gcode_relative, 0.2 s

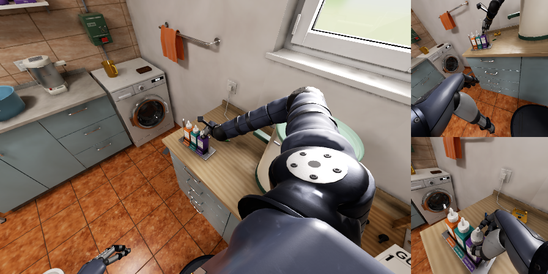R 551 -467 153, 50 23 -84, 46 -88 4, 25, tips 15 19 124, 15 75 126, 6 43 74, -10 40 66, -22 39 59. L 303 120 146, -18 -29 -94, -66 74 -10, 96, tips 15 12 123, 21 -106 124, 4 -106 125, -13 -107 122, -28 -104 102. Base. Head -44 47. Camera 107 -56 775, 49 -47 -73, -69 -72 0

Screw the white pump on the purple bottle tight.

T1 G91 G1 X0.9 Y-0.1 Z4.1 A-3.2 B6.4 C-0.2 S24.8
